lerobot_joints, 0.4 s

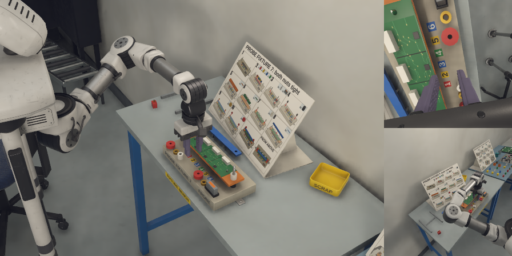R joints -39 110 78 115 67 92 2, 625 -158 98, 0 0 -100, -99 -17 0, 32. Torso joints 535. Base. Camera 178 -1259 1097, 30 74 -61, 93 -37 0
{"j1.pos": -39.4, "j2.pos": 109.7, "j3.pos": 77.6, "j4.pos": 115.2, "j5.pos": 66.9, "j6.pos": 92.4, "j7.pos": 2.0, "grip.pos": 29, "t1.pos": 534.6, "forward.pos": 0.0, "left.pos": 0.0, "turn_left.pos": 0.0}

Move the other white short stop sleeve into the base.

{"j1.pos": -23.1, "j2.pos": 111.2, "j3.pos": 82.8, "j4.pos": 98.3, "j5.pos": 68.1, "j6.pos": 93.7, "j7.pos": 3.3, "grip.pos": 29, "t1.pos": 534.6, "forward.pos": 0.0, "left.pos": 0.0, "turn_left.pos": 0.0}
